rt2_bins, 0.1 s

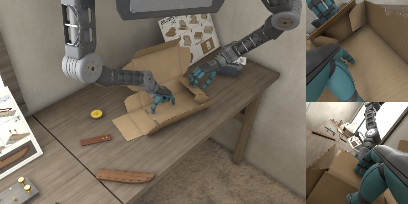R 167 -230 94, -14 46 -88, -24 84 48, 53, tips 15 13 124, 21 82 125, 4 80 125, -12 81 121. L 138 -48 13, 0 1 -100, -34 94 1, 71, tips 16 11 122, 15 -107 123, 6 -43 74, -10 -40 66. Base. Camera -913 240 966, 74 -17 -65, -21 -98 1

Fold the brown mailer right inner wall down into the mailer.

0 128 128 128 128 128 128 115 128 128 128 128 128 128 128 128 128 128 128 128 128 128 128 128 128 128 73 128 128 128 128 128 128 128 128 128 128 128 128 128 128 128
